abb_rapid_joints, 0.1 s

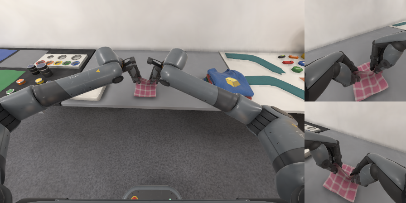R joints 51 40 -51 104 41 -68 78, 630 3 867, -4 40 -92, 100 -3 -6, 0, tips 15 40 124, 24 50 125, 6 51 126, -13 47 121. L joints 55 57 -58 108 56 -54 71, 636 72 868, -6 -40 -91, -100 5 5, 0, tips 17 -36 124, 24 -51 125, 6 -51 126, -13 -48 121. Torso joints 543. Base. Head 0 50. Camera 127 0 1293, 64 0 -77, 0 -100 0
T_ROB_R: MoveAbsJ [51.4,39.5,-51.4,104.4,41.1,-68.3,77.6], vmax, fine, tool0;
T_ROB_R: g_MoveTo 0.0;
T_ROB_R: Set_thumb [15.1,39.6,124.1];
T_ROB_R: Set_index [23.7,49.9,124.8];
T_ROB_R: Set_middle [5.6,51.2,126.5];
T_ROB_R: Set_ring [-12.6,47.3,121.3];
T_ROB_L: MoveAbsJ [55.4,57.1,-57.7,107.6,55.6,-54.4,70.9], vmax, fine, tool0;
T_ROB_L: g_MoveTo 0.0;
T_ROB_L: Set_thumb [16.5,-36.1,124.2];
T_ROB_L: Set_index [23.8,-50.9,125.0];
T_ROB_L: Set_middle [5.6,-51.0,126.3];
T_ROB_L: Set_ring [-12.6,-47.6,120.9];
Set_torso [542.9];
Set_base [0.0,0.0,0.0];
Set_head [0.0,50.0];

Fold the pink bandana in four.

T_ROB_R: MoveAbsJ [54.5,37.2,-50.7,97.7,48.7,-70.2,73.9], vmax, fine, tool0;
T_ROB_R: Set_thumb [22.4,77.3,104.2];
T_ROB_R: Set_index [21.9,26.8,113.3];
T_ROB_R: Set_middle [5.6,36.9,118.3];
T_ROB_R: Set_ring [-12.2,47.9,121.3];
T_ROB_L: MoveAbsJ [58.8,53.8,-58.0,100.6,64.5,-57.5,65.9], vmax, fine, tool0;
T_ROB_L: Set_thumb [21.9,-74.3,104.5];
T_ROB_L: Set_index [21.8,-27.8,113.0];
T_ROB_L: Set_middle [5.6,-36.3,118.4];
T_ROB_L: Set_ring [-13.1,-48.2,120.9];
Set_head [0.0,49.9];
